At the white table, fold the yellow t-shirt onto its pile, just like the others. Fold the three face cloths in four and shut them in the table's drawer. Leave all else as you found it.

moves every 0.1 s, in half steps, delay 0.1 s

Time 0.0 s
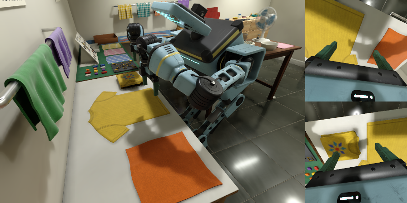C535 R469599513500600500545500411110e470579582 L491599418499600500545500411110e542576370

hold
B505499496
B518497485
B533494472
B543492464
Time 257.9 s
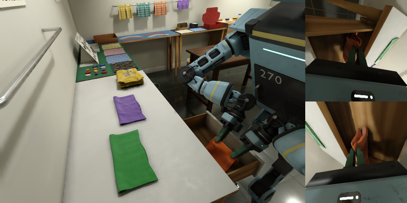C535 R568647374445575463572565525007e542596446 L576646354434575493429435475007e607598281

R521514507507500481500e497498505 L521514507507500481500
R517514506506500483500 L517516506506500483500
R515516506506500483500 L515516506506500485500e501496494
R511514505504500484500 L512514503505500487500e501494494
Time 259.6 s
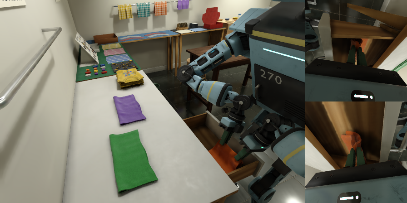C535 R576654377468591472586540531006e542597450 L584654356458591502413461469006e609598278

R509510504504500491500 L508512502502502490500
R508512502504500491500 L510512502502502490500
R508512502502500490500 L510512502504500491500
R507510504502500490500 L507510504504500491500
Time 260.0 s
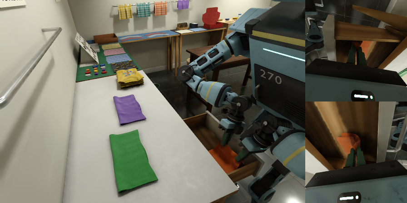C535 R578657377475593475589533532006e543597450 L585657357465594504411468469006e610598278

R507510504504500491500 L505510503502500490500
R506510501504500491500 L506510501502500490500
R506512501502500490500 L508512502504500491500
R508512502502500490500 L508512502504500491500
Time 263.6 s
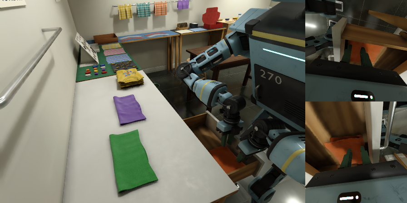C535 R582657379499599483594507533027e541594453 L589657358489599513406493466027e609594275

R489456502 L494456492
R487458503504500501500 L492458490496502499504
R487464503 L491464487
R487470503502500500503 L492470490498500500500
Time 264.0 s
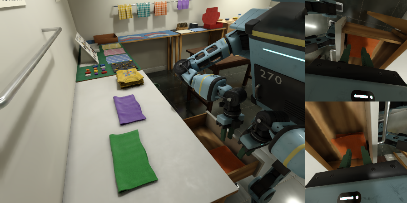C535 R580647380498599484594507533030e538589452 L588647356489599511406493467032e606590274

R487474503502500500500 L492474490
R489480502 L494480492498500500500e489480495
R496490501502500500500 L497490495e490486500
L500498500498500500504e496496501
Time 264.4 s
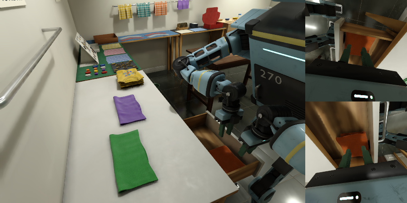C535 R577641380498599486594507533033e536586453 L586641354489599510406493467032e605586272

L500500500
hold
hold
hold
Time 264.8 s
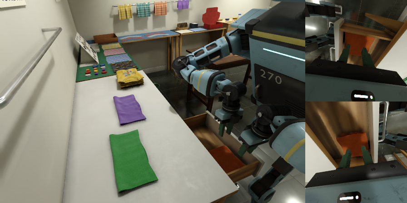C535 R577641380498599486594507533033e536585452 L586641354489599509406493467036e604585273

R488484499500498500505 L491482496500496498500
R478468499500494498503 L483466494503494497500
R472460497501494496500 L479458493503494497500
R474462498501494496500 L479460493501494496504
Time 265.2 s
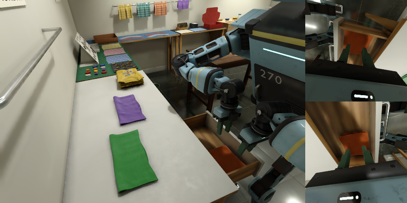C535 R573636380499599487593505536036e534581454 L583635353491599510407495464036e603582271

R471462499501494496500 L477460494501492496500
R469464499503492497500 L474462496501492496500
R467466498502492499505 L472464495501492496500
R466468498500492498504 L472468497501492496500
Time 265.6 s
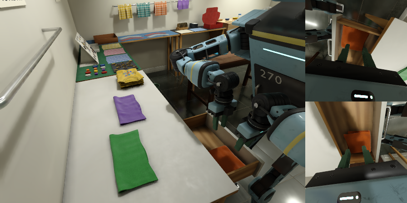C535 R568629380502599488591503541036e532576456 L579628352493599510409497459040e601578271

R462472497501492496500 L471474499503490497500
R459476498501492496500e493470513 L469482499503488497504
R455482497501488496500 L465486500502484499500
R450488496500482498500 L460488503500480500500
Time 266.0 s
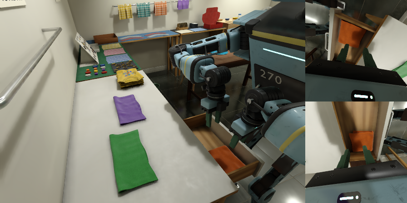C535 R559623379505599489589501546040e531570458 L572623352494599511413501451044e599575272

R443490497500478500505 L457490506500478502500
R439490496500478500503 L454492510501476502500
R435490495500476500500 L452492513501476502500
R431492496500476502500 L449492516501476502500
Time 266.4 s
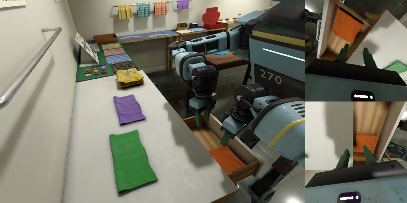C535 R547621378508599490580500560043e530567460 L563621353492599511422500437044e595575275

R427492497500476502500 L444492519501474502500
R425494496500474500500 L443494523501474502504
R425494494500474500500 L443496523501474502500
R425494494500474502503e496484485 L443496523501474502500e473492535
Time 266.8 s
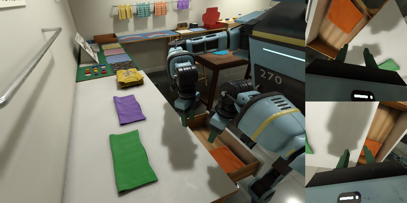C535 R531619378510599492567500574043e530564460 L551619358488599510435500424048e590575282

R429494495500474502500 L445496524503474503500e473492535
R433496496500472500500 L447498524503474503500
R439500496500472500500 L452502521501474502500
R444500495500474502500 L452500519500474502500
